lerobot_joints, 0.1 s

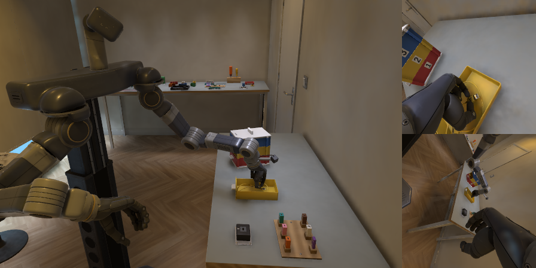R joints 103 62 -77 108 111 -86 -94, 357 -313 1092, 42 13 -90, -4 99 13, 33, tips 15 23 124, 21 71 126, 4 71 125, -12 71 121, -28 74 109. L joints 43 40 -59 68 9 -89 94, 540 346 874, 4 -22 -98, -14 -97 21, 4, tips 18 -33 107, 18 -59 108, 6 -45 62, -10 -43 56, -22 -42 51. Torso joints 689. Base. Camera 762 -733 1570, -40 84 -36, 91 41 -4
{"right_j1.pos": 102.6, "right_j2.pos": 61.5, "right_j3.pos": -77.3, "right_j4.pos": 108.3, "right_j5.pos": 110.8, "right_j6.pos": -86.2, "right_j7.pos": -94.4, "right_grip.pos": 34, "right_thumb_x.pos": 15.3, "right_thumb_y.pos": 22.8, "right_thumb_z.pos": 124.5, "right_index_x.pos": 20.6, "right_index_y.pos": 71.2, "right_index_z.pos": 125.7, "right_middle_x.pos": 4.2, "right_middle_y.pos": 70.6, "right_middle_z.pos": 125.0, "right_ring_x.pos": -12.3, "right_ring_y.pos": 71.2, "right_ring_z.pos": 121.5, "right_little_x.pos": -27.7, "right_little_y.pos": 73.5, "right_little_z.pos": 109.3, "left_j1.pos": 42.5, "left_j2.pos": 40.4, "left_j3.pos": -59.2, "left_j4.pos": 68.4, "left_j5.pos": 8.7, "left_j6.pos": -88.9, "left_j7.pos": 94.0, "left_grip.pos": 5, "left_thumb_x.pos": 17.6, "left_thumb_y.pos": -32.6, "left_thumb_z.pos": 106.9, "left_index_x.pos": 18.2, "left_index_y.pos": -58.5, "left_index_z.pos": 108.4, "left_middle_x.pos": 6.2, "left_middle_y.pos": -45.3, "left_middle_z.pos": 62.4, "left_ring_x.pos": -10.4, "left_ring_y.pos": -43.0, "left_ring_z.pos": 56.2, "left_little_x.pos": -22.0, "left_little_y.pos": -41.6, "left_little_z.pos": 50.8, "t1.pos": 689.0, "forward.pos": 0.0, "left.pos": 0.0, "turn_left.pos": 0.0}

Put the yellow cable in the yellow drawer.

{"right_j1.pos": 102.6, "right_j2.pos": 61.5, "right_j3.pos": -77.4, "right_j4.pos": 108.3, "right_j5.pos": 110.8, "right_j6.pos": -86.2, "right_j7.pos": -94.4, "right_grip.pos": 34, "right_thumb_x.pos": 15.8, "right_thumb_y.pos": 23.6, "right_thumb_z.pos": 124.2, "right_index_x.pos": 20.6, "right_index_y.pos": 71.2, "right_index_z.pos": 125.7, "right_middle_x.pos": 4.2, "right_middle_y.pos": 70.7, "right_middle_z.pos": 124.9, "right_ring_x.pos": -13.0, "right_ring_y.pos": 71.4, "right_ring_z.pos": 121.2, "right_little_x.pos": -27.2, "right_little_y.pos": 73.6, "right_little_z.pos": 109.1, "left_j1.pos": 42.5, "left_j2.pos": 39.0, "left_j3.pos": -58.4, "left_j4.pos": 68.2, "left_j5.pos": 7.9, "left_j6.pos": -87.7, "left_j7.pos": 97.2, "left_grip.pos": 0, "left_thumb_x.pos": 17.7, "left_thumb_y.pos": -39.5, "left_thumb_z.pos": 102.2, "left_index_x.pos": 20.1, "left_index_y.pos": -49.9, "left_index_z.pos": 103.4, "left_middle_x.pos": 6.3, "left_middle_y.pos": -44.6, "left_middle_z.pos": 62.9, "left_ring_x.pos": -10.7, "left_ring_y.pos": -42.4, "left_ring_z.pos": 55.8, "left_little_x.pos": -21.6, "left_little_y.pos": -41.6, "left_little_z.pos": 50.8, "t1.pos": 689.0, "forward.pos": 0.0, "left.pos": 0.2, "turn_left.pos": 0.0}
